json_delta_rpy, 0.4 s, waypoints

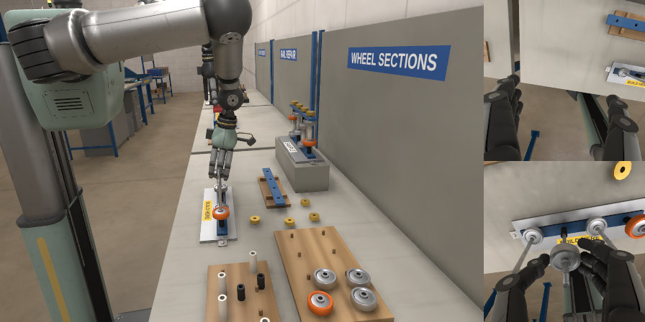R 401 -19 126, -21 3 -98, -19 -98 0, 44, tips 0 -31 145, 23 28 147, 0 31 147, -23 28 147. L 425 331 301, 0 0 -100, 0 -100 0, 126, tips 0 76 145, 23 -74 147, 0 -74 147, -23 -74 147. Base. Camera 332 -915 488, 15 93 -35, 98 -17 -5

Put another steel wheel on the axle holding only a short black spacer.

{"right": {"position": {"x": 1.0, "y": 0.3, "z": -33.7}, "rotation": {"roll": 3.1, "pitch": 16.5, "yaw": 4.8}, "grip": 0.23, "thumb": {"thumb_x": 0.0, "thumb_y": 2.2, "thumb_z": 0.1}, "index": {"index_x": 0.0, "index_y": 0.2, "index_z": 0.0}, "middle": {"middle_x": 0.0, "middle_y": -2.7, "middle_z": -0.5}, "ring": {"ring_x": 0.0, "ring_y": 0.2, "ring_z": 0.0}}, "left": {"position": {"x": -0.3, "y": 0.3, "z": 0.0}}, "base": {"forward": -0.1, "left": 0.1, "turn_left": 0.0}}
